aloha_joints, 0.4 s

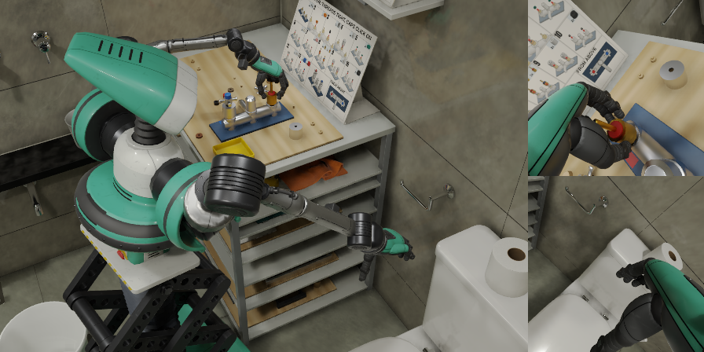R joints 25 146 -51 128 -7 13 129, 362 -468 933, 0 0 -100, 100 0 0, 96, tips 15 -12 123, 21 106 124, 4 106 125, -13 107 122, -28 104 102. L joints 105 57 -94 88 97 -53 -6, 618 236 932, 0 -1 -100, -81 58 -1, 32, tips 15 -22 124, 24 -70 126, 6 -69 126, -10 -42 57, -22 -41 52. Torso joints 200. Base. Camera -406 -1041 2045, 45 59 -67, 77 -63 -4
[1.834, 0.999, -1.649, 1.533, 1.685, -0.917, -0.109, 0.33, 0.015, -0.022, 0.124, 0.024, -0.070, 0.126, 0.006, -0.069, 0.126, -0.010, -0.042, 0.057, -0.022, -0.041, 0.052, 0.437, 2.554, -0.891, 2.228, -0.123, 0.226, 2.246, 1.00, 0.015, -0.012, 0.123, 0.021, 0.106, 0.124, 0.004, 0.106, 0.125, -0.013, 0.107, 0.122, -0.028, 0.104, 0.102, 0.200, 0.000, 0.000, 0.000]

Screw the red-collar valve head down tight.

[1.875, 0.954, -1.697, 1.716, 1.105, -1.139, 1.016, 0.33, 0.015, -0.023, 0.124, 0.024, -0.069, 0.126, 0.006, -0.070, 0.126, -0.010, -0.042, 0.061, -0.022, -0.041, 0.056, 0.435, 2.553, -0.890, 2.227, -0.123, 0.226, 2.246, 1.00, 0.015, -0.012, 0.123, 0.021, 0.106, 0.124, 0.004, 0.106, 0.125, -0.013, 0.107, 0.122, -0.028, 0.104, 0.102, 0.200, 0.000, 0.000, 0.000]
